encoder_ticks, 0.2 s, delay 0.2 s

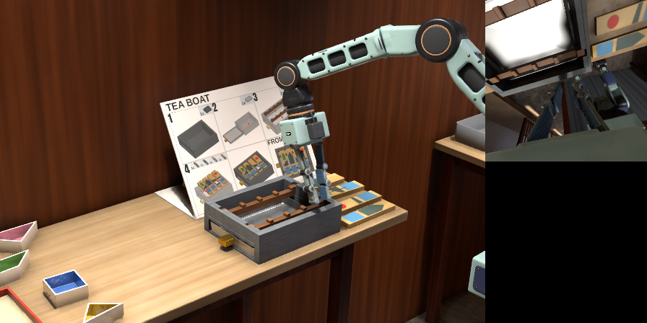R joints -4 47 18 71 -5 84 -154, 513 161 121, -38 2 -93, -9 -100 1, 23. Torso joints 407. Base. Camera -618 1421 943, 68 -61 -40, -67 -75 1
2001,2582,2257,2859,1992,3005,295,23,407,0,0,2048

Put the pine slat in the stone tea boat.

2023,2587,2259,2855,2008,3000,419,23,406,0,0,2048
